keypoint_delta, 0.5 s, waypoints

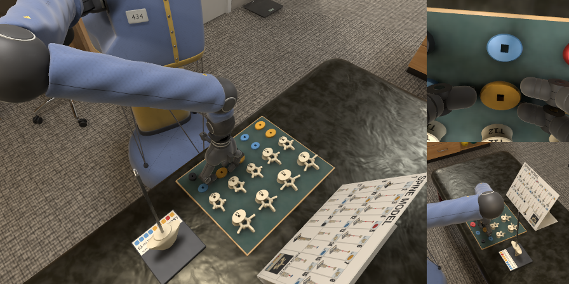R 3 865 528, -1 100 0, 73 1 68, 45, tips 0 -34 159, 15 33 160, -15 33 160. Base. Camera 1551, -2 79 61, 100 3 0

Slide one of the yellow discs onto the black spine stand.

R500507499497500498503500504t500500500i500499500m500499500 B500500500
